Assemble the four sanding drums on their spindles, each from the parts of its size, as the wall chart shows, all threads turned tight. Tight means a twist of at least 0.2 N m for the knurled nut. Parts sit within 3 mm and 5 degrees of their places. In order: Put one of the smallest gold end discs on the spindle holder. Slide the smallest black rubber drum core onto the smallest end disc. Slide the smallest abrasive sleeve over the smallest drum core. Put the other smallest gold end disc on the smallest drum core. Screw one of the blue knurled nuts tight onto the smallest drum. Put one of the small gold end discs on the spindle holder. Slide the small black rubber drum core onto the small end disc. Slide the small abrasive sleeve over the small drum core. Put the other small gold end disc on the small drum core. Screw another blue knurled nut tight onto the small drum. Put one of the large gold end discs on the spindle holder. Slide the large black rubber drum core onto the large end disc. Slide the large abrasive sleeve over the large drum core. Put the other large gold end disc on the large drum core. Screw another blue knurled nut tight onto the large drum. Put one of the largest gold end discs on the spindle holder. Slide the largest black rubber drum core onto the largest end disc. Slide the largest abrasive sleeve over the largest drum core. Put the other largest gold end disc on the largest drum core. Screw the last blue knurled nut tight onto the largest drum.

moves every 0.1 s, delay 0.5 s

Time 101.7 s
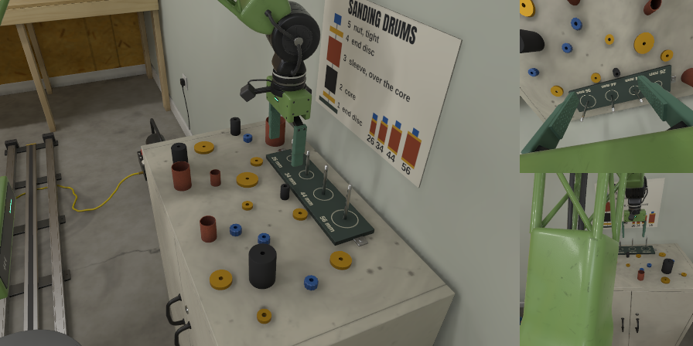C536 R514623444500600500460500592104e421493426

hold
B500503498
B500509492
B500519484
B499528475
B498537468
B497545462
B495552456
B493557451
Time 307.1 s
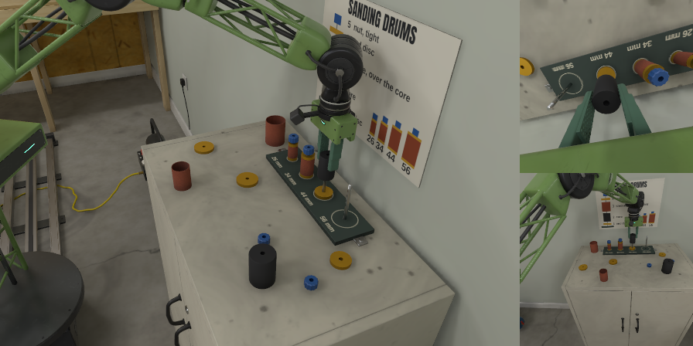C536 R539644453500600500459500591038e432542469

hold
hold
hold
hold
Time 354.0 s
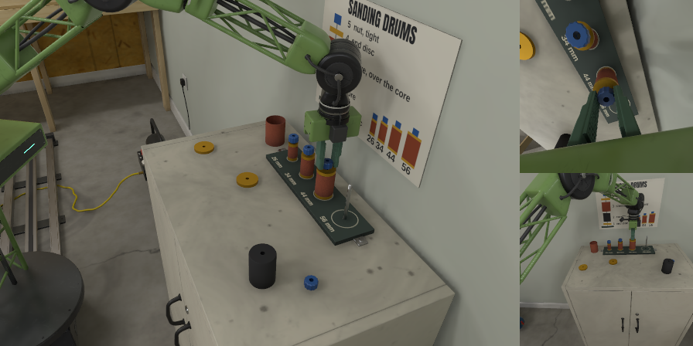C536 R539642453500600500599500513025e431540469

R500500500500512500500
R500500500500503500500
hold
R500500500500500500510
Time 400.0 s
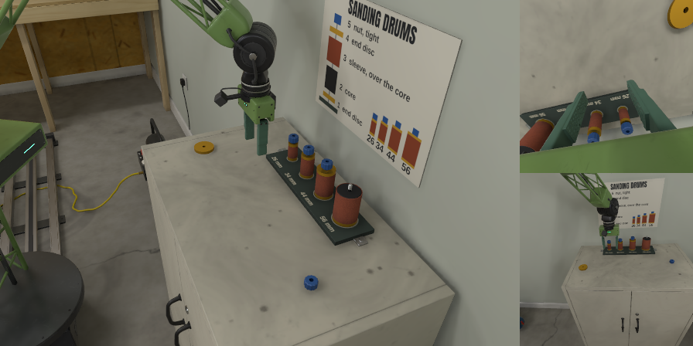C536 R493642478500600500459500591068e403507483

R465513530
R469514527
R478515519
R487514511
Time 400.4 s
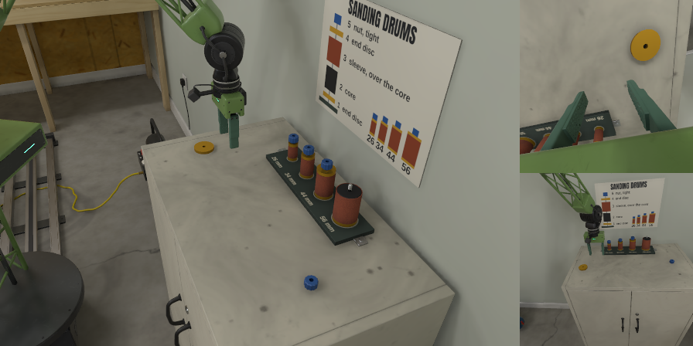C536 R475648492500600500459500591068e395501491

R495509504
R499504502
hold
hold
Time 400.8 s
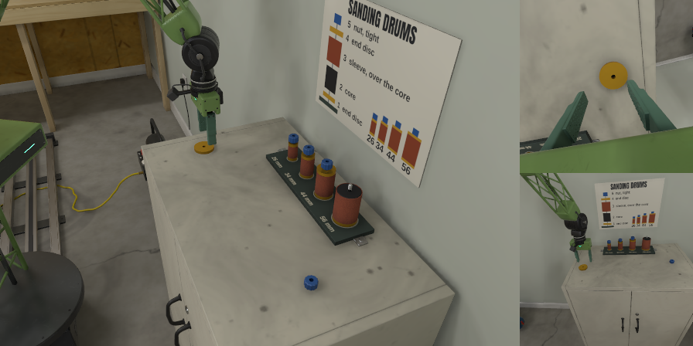C536 R462654504500600500459500591068e392499498

hold
hold
hold
R500507499
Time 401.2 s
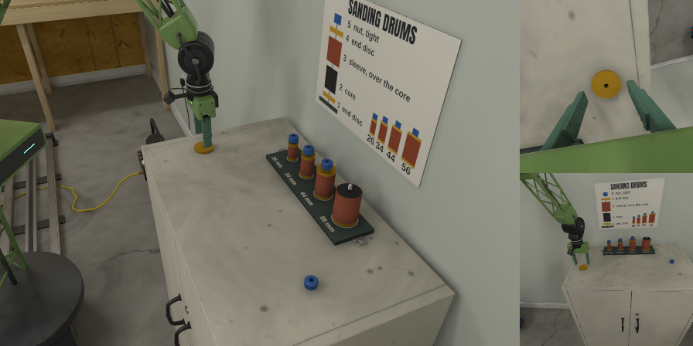C536 R460657505500600500459500591068e393500499

R500513499
R500516499
R499513500
R500508500
hold
R500501500
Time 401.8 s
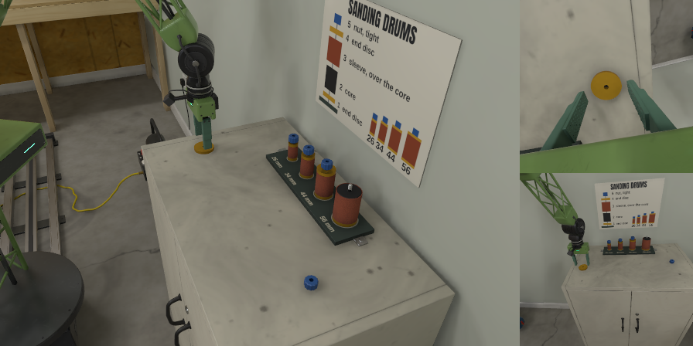C536 R460660505499600500459500591068e395501499

R500501500500499500478
hold
hold
hold
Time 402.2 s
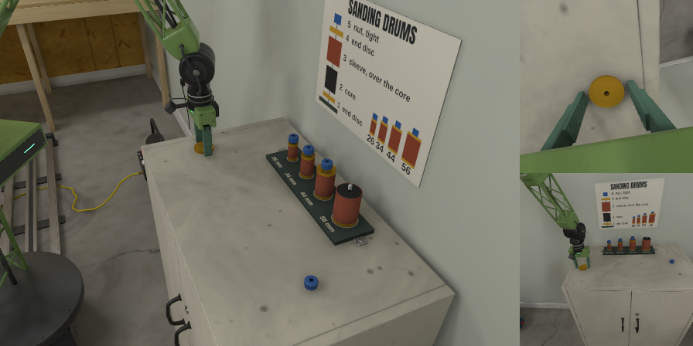C536 R460663505500600500459500591068e398503499

hold
hold
hold
hold
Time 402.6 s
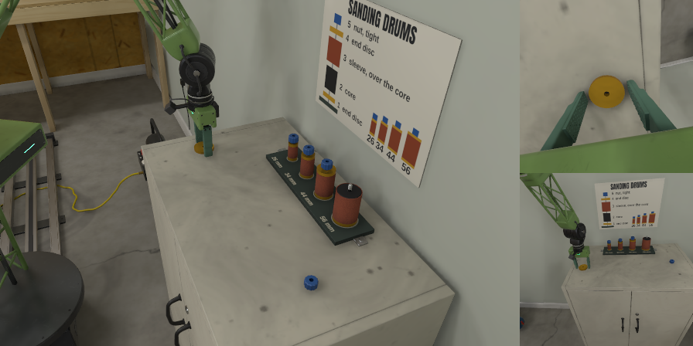C536 R460664505500600500458500591068e398503499

hold
hold
R504492497
R510483491
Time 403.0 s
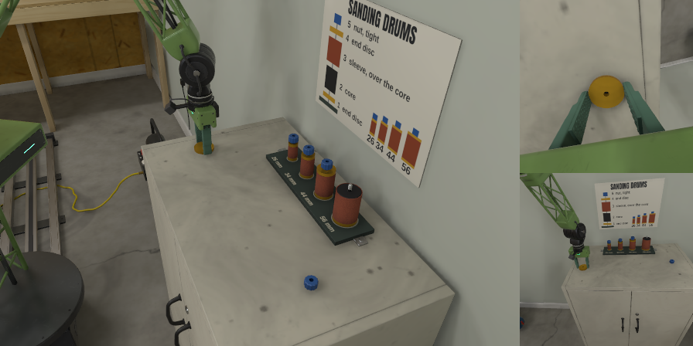C536 R460664505500600500458500591054e398503499

R520479481
R531479473
R537481469
R538482467
R538484466
R539485466
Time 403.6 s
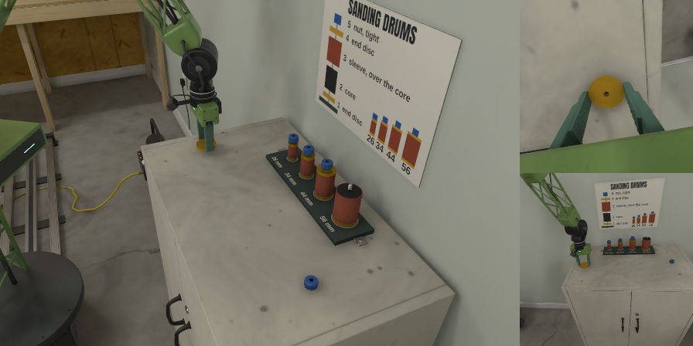C536 R465657500500600500458500591054e396502496

R539485466
R539485467
R539485467
R539484467
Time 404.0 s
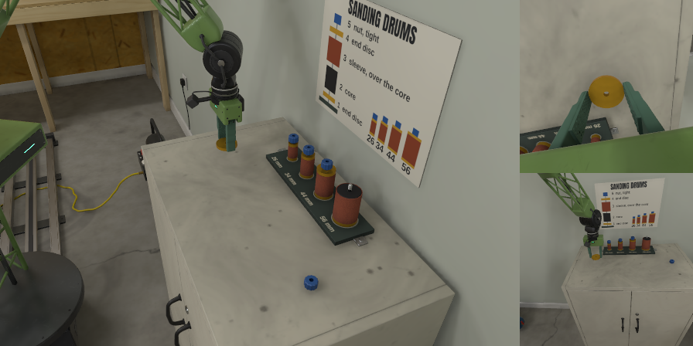C536 R482649486499600500458499591054e400505488

R538485466
R538485466
R539485466
R539485467
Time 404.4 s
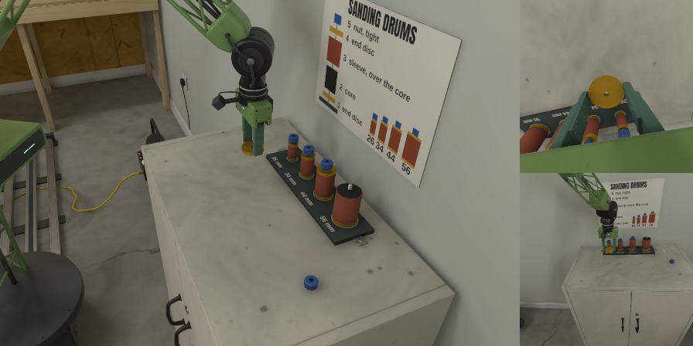C536 R500642472499600500458499591054e407511480

R539485467
R539486466
R539488466
R539492466
